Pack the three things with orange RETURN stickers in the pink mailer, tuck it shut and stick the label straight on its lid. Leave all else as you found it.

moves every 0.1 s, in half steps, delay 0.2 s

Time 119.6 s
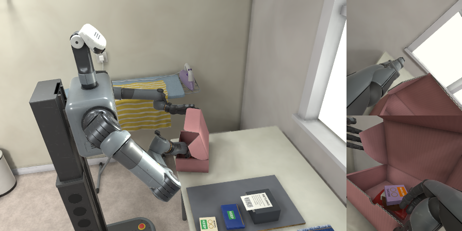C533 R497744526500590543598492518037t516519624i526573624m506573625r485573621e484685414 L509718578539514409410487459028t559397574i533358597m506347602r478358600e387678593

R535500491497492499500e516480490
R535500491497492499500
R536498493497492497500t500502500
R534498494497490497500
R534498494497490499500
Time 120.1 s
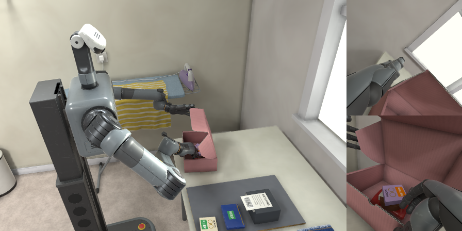C533 R507745523498591541596491525036t516520623i526573624m506573625r485573621e488680411 L509718578539514409410487459028t559397574i533358597m506347602r478358600e387678593

R534498494497492499500
R530498495497492499500t501502500
R518498498
hold
hold
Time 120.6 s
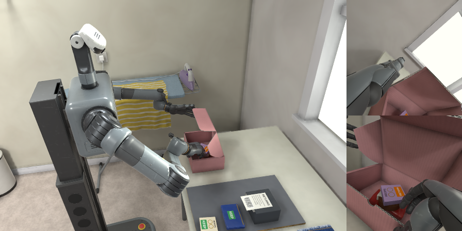C533 R515744522496592538594491534036t517520624i526573624m506573625r485573621e491675410 L509718578539514409410487459028t559397574i533358597m506347602r478358600e387678593

hold
R494480494t500495500i501505500m500506500r500505500e507486491
R486460486t500489500i501509500m500510500r499509500e510478479
R484450468501500497500t500490500e503472461
R489452447503500497500e493468441
R501462421505500496500i500502500r500502500e479464420 L499500498502500499500
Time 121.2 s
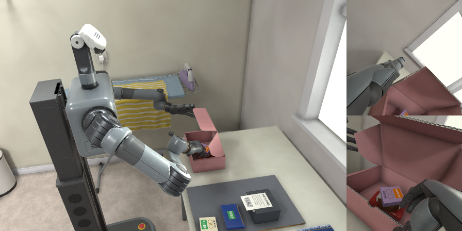C533 R514740521496592538594490534043t517517624i526577624m506577625r485577621e493672408 L510718578539514409410487459028t559397574i533358597m506347602r478358600e387678593

R511476402506500494500e466460408
R520480397507500491500e456458408
R528476402509500490500e450458416
R547464430512502485500e460464438
R564452460515502482500
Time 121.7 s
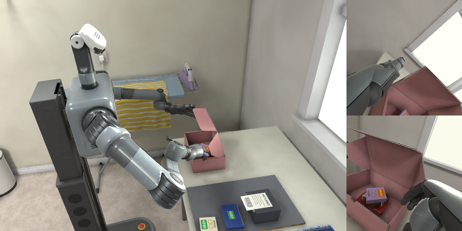C533 R515730500501590543593483533055t517511624i527582624m506582625r484582621e486662387 L510718578539515409410488459028t559397574i533358597m506347602r478358600e387678593

R575446483516502479500 L501500496
R578448497518502479500 L503500490
R574450511518502479500e498518507 L503500484
R567456520517502481500e506524517 L502498482500502500500
R550468537515502484500e510536528 L501500480
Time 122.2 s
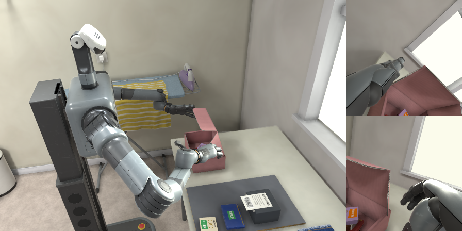C533 R533718490517582554589464528055t517511624i527582624m506582625r484582621e479658377 L510718577539515409410487459028t559397574i533358597m506347602r478358600e387678593

R533482550512502487500 L503500484
R522490549509502488500 L502500487
R515494541505502492500 L500500489
R506498523 L499500492
R503500508502500499500
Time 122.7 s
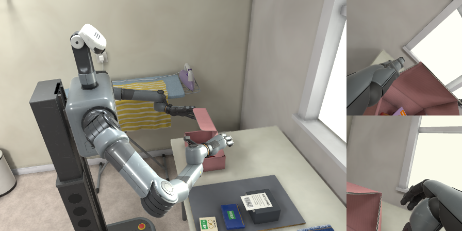C533 R545710500528572563583449521055t517511624i527582624m506583625r484582621e482667385 L510718573539515409409487459028t559397574i533358597m506347602r478358600e387678593

hold
hold
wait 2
L501500502
L501500502
hold
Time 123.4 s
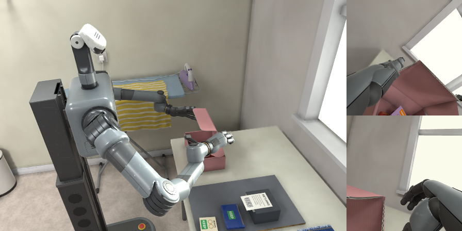C533 R547710503530571564582447520055t517511624i527582624m506583625r484582621e482669387 L510718572539515409409487460028t559397574i533358597m506347602r478358600e387678592

hold
R497498510 L497498492
R494500517 L496498482
R489502521 L494502472
R484502521500498500500 L492502467500502500500r500498497
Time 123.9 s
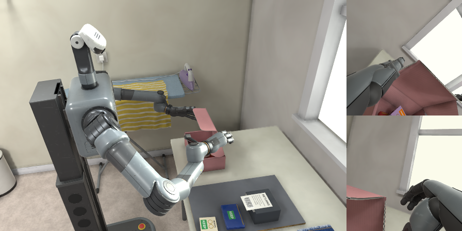C533 R546710504530571564582447520055t517511624i527582624m506583625r484582621e483669388 L510718571539515409409487459028t559397574i533358597m506347602r478358600e387678592

R483502523e507504512 L491504469502504499500
R486502524500498500500e510504516 L489504476503508501500r500498497
R488502526500496500500e508506516 L491502482503512501500r500497496
R491502527500496500500e508506516 L493502488504514501500
R494500524500496500500 L497502491504514501500
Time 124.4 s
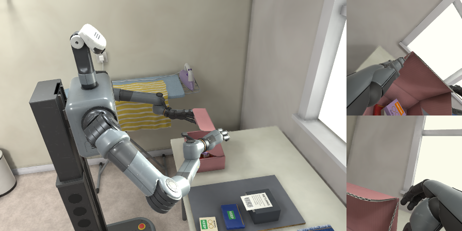C533 R542711510529571565582447522055t516511624i527582624m506583625r484582621e484671391 L508719564535516408408488463028t559397574i533357596m506347602r478358600e385678592

R495500517500496500500 L496500495503512501500e515490512
R488502507501496497500 L494498494501508508500
R477506500503498497500t501501500 L491496493497504516500
R471512496505500496500 L486494492494502524500
R471516496506500494500 L483492494494500530500
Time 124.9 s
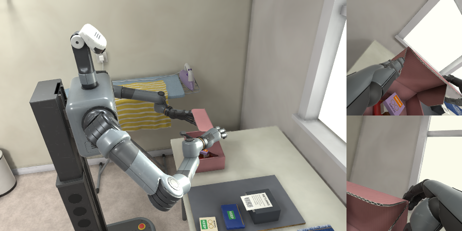C533 R540711515527570566580446525055t516511624i527582624m506583625r484582621e485672394 L506719562526520405406484471028t559397574i533356595m506347601r478358600e388675595

R471520496506500494500e477522496 L483494495493500534500i500502502
R471524496506500494500t502500500e480518497 L485494495492500537500
R473526497506500494500 L490496495492500537500i500502503
R475526496506498494500 L492498496491500535500
R480522497504498494500 L496500499494500530500
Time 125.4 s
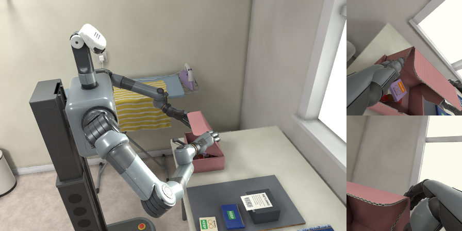C533 R532716514531565569577440522055t516511623i527583624m506583625r484582621e479678392 L502717561521520404415455472028t559397574i533357596m506347602r478358600e390659604

R487516498503500497500 L497500499496500523500
R491510499501500497500 L499500498498500511500i500503503
L500500500499502504500
hold
Ri500499501 Li500501500
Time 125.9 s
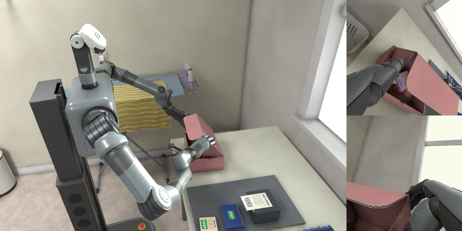C533 R528720513533562572574436521055t517511623i527583624m506583625r484582621e476681392 L501717560518519404426438474028t559397574i533358597m506347602r478358600e395649607

Rt500498501i500501501m500503500r500503500 L500498500
R502498499495500504500t500497501 L498496513
R501494497488498509500i500501500m500502500 L500496528i500501501
R499490498479496512500t500498500 L507496538501500502500i500502502
R497490499471496515500t500504500m500498500r500496500 L521496541505502507500i500500501
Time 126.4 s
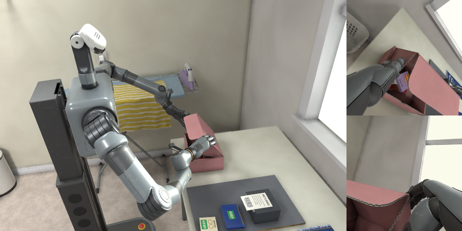C533 R528720513531564570576438523060t517509624i527585625m506585625r484585621e476681392 L501717563518520404426437474027t559397574i533358597m506347602r478358600e395649607

R497490499468498516500t501514499i500494500m500496500 L551498528509504514500i500499499
R498490501468502516500t501524497i499488499m500493499 L578500510514506520500i500498498
R500490500466504519500t502522496i499488499m500494499r500498500 L590502501517506524500
R500490500466504519500t501514497i499489498m500491499r500498500 L592502501517506524500
R498488501466504519500t500504499m500492500r501493500 L590500501517506524500
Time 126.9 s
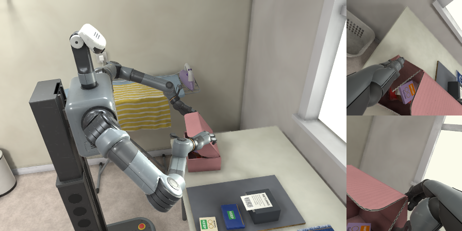C533 R527718512520584551583458537039t517524623i526579625m506580624r484581621e485670392 L513716569511528405434431472028t558397574i533358597m506347602r478358600e404651608

R497488503467504521500t499497501i500496500r501489500e550440537 L589500499519506523500
R499486504467504521500t499495502m500496501r501489500 L589502499519506523500
R502486506467506521500t499484503i501507502m500507501r500503500 L589504498517506524500
R502488506467506521500t499480502i501513501m500513501r499513500 L584508484516506520500e613496442
R502488506470504522500t500482501i501513500m500513500r499513500 L573514471514504514500
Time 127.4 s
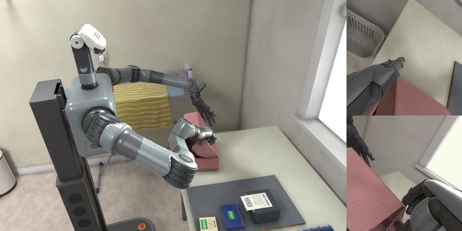C533 R527715511505597522589486543026t517528622i526571624m506571624r485570621e498655400 L537717570498543410449422464028t558397574i533357596m506347602r478358600e433656601

R500488506470504522500r499509500 L553518457510502509500
R501488508470506522500 L532524448504502505500
R502488510472508523500m500501500 L519526446
R502490510477510523500 L513526448
R501492508483508517500 L510520458
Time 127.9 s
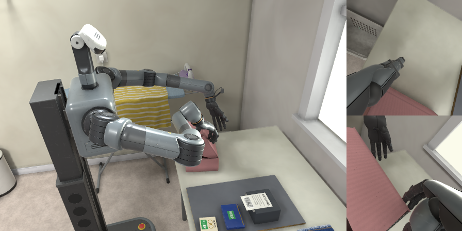C533 R527712512486599494591516538060t517509624i527585625m506585625r484585621e505645414 L551723560489549414456420460028t559397574i533357596m506347602r478358600e456656587

R501494504489504510500i500499500 L507514468
R500498500494502506500 L504506482
hold
hold
hold
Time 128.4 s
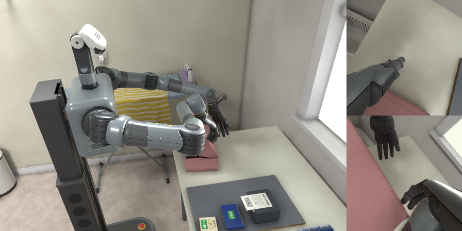C533 R527711513473595483590531531060t517508624i527586625m506585625r484585621e508642423 L554727552490550414456420459028t559397574i533357596m506347602r478358600e459659582

L493478498
L485454493500502500500
L475426490502504499500
L467408486500506500500e470456545
L465396485500506500500
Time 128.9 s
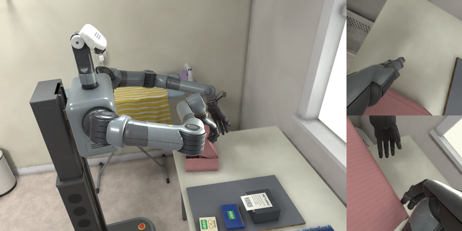C533 R527711513473595483590531531060t517508624i527585625m506585625r484585621e508642424 L552720551489550414456420459028t558397574i533357596m506347602r478358600e456658585

Ri500499501 L464394483501506502500
R500500500 L462394484499508503500
L460396483498508501500
L446412481498508501500
L429432481498508501500e452462532
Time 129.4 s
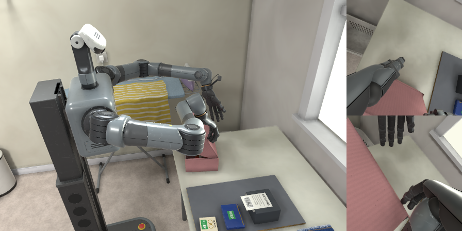C533 R527711513473595483590531531060t517508624i527585625m506585625r484585621e508642424 L542693547485550415454420461028t559397574i533357596m506347602r478358600e448646596

Ri500499499 L417456483498506501500
L417478483500506500500
L436502487
L459518494
L471530498499502503500
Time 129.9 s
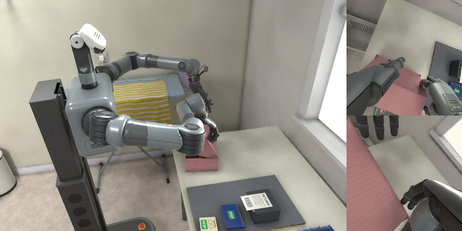C533 R527711513473595483590531531060t517508624i527584625m506585625r484585621e508642424 L522680542480551416451421464028t559397574i533357596m506347602r478358600e434637604

L472532500
L468534501r500498497
Ri500501500 L466534500
L468536499r500497496
L470536500r500497495
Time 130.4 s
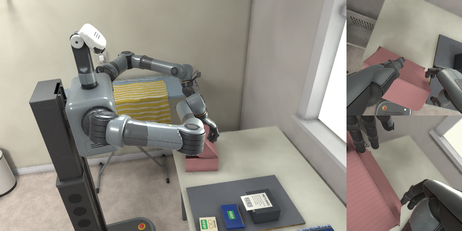C533 R527711513473595483590531531060t517508624i527584624m506585625r484585621e508642424 L514687541480551416452420464028t559397574i533357596m506347602r478358600e427637607

L470536500r500497494
L472538500
L475540501r500497494
L477540500
L478542499r499495494
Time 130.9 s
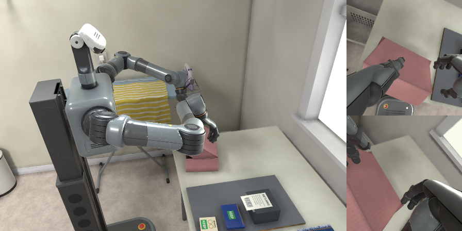C533 R527711513473595483590531531060t517508624i527585624m506585625r484585621e507642424 L506697541479551416452420464028t559397574i533357596m506347601r478357597e420637608

L481544501r499495494
L484544502r500499499
L485544501r500501501
L487542500498500501500r500502503e497510499
L489536500r500502504e500504500
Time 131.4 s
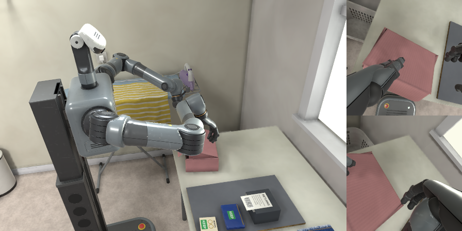C533 R527710513473595483590531531060t517508624i527585624m506585625r484585621e507642424 L500708541479551416451420464028t559397574i533357596m506347602r478353593e417640609

L493522498r500502504e502506499
L497506499500500500500r500501502
hold
hold
L507482502
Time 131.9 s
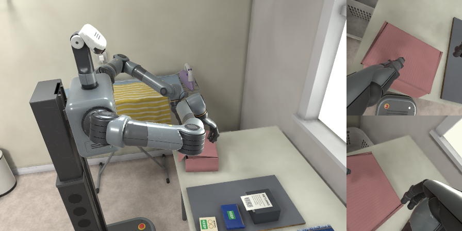C533 R527711513473595483590531531060t517508624i527585624m506585625r484585621e508642424 L498714541479550416451420464028t559397574i533357596m506347601r478356597e416641609

L516460503
L525444504
L529438502m500499499
L532436501
L536436500
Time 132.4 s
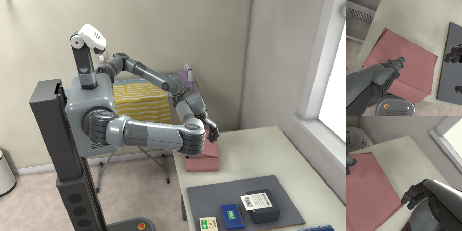C533 R527711513473595483590531531060t517508624i527585624m506585625r484585621e508642424 L502705542479550416451420464028t559397574i533357596m506347602r478356597e417639609

L540438498
R500498500 L544440499m500501501
R493490498502504495500e501492496 L553448500
R486480497504508488500e501484491 L563460503
R478474504505512483500e501488497 L581484507
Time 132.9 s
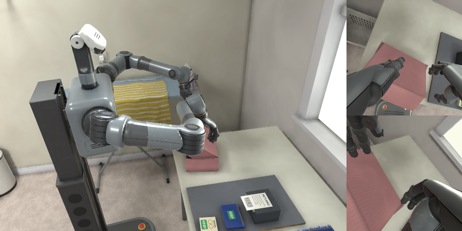C533 R527710513474595483590530530060t517508624i527585624m506585625r484585621e508642424 L513688542479550416452420465028t559397574i533357596m506347601r478356597e424637608

R472474517507516478500 L595508510
R469480537508518476500 L595534510500502500500
R468490552507520474500 L586556509
R467494561507520474500 L570576506
R468496563508518476500 L555588505e544536458
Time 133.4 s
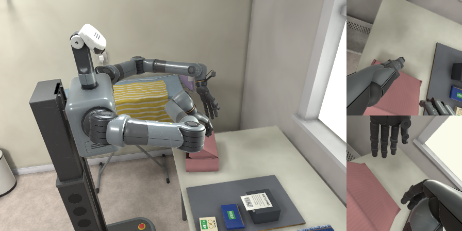C533 R521704518491599492598511519060t517508624i527585624m506585625r484585621e508640426 L535689544478549416452420466028t559397574i533357596m506348602r478356597e443643600

R472500563507516478500 L546596503e542534457
R481506564504512482500 L543596501
R487512564503510486500e481512575 L532594501
R490514561504508488500e479508570 L518588502
R493512551505508490500e479506559 L505570502
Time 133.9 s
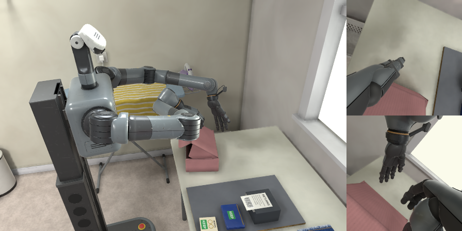C533 R515704536510599498599490504060t517508624i527585624m506585625r484585621e506645446 L549712545477549416451419466028t559397574i533357596m506348602r478356597e457652587

R493508539504506492500 L496548501
R495504521 L496524499
hold
R501500497
hold
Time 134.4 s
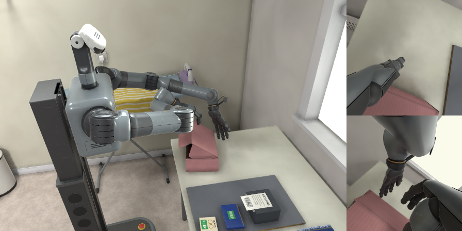C533 R514707547517599499599483498060t517508624i527585624m506585625r484585621e501646460 L550726545478549416451420466028t559397574i533357596m506348602r478356597e460659581

hold
L501500502
R494504500501500496500
R487514500500500487500
R477528500499502481500
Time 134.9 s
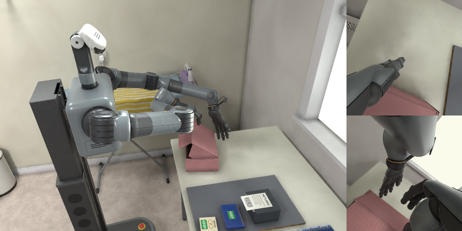C533 R514707546517599500599483499060t517508624i527585624m506585625r484585621e501646460 L550726545478550416451420465028t559397574i533357596m506348602r478356597e460659581

R468536501499502475500
R469538503499502473500 L496498499
R477534502500502477500 L489498500500502500500
R489528500499502481500 L487500498
R500524500498500484500 L487500498500502500500
